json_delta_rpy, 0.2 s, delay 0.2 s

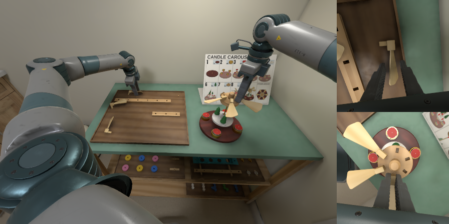R 669 123 212, 0 0 -100, 100 -10 0, 11. L 576 724 29, 21 15 -96, 79 56 26, 34. Base. Head 40 43. Camera 119 57 567, 56 47 -68, 64 -77 0

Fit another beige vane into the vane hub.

{"right": {"grip": 0.00}, "left": {"grip": 0.00}}
